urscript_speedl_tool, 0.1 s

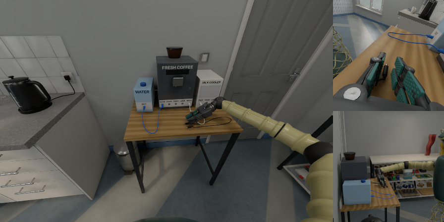R 161 494 607, -88 42 -24, -27 0 96, 25. Camera 536, 0 57 82, 100 0 0

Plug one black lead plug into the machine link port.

speedl(in_tool([-0.016, 0.004, 0.010, 0.00, 0.00, 0.00]), a=5)
rq_move(199)
